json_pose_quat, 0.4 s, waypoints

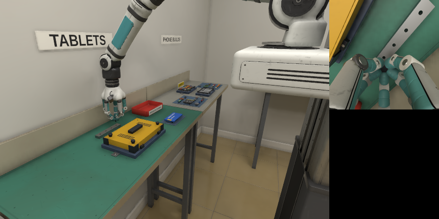R 688 4 53, 0 0 -100, 95 -32 0, 8, tips 0 -14 146, 13 -3 146, 7 9 146, -6 9 145, -12 -4 143. Base. Camera 105 640 401, 43 -83 -35, -89 -46 1
{"arm": {"position": [0.688, 0.004, 0.053], "rotation": [0.001, 0.813, 0.582, -0.001], "gripper": 0.008, "thumb": [0.000, -0.014, 0.146], "index": [0.013, -0.003, 0.146], "middle": [0.007, 0.009, 0.146], "ring": [-0.006, 0.009, 0.145], "little": [-0.012, -0.004, 0.143]}, "base": [0.000, 0.000, 0.000]}

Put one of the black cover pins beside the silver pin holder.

{"arm": {"position": [0.685, 0.005, 0.039], "rotation": [0.001, 0.811, 0.585, -0.001], "gripper": 0.026, "thumb": [0.000, 0.015, 0.125], "index": [-0.024, 0.005, 0.114], "middle": [-0.013, -0.021, 0.115], "ring": [0.015, -0.020, 0.114], "little": [0.015, 0.004, 0.121]}}
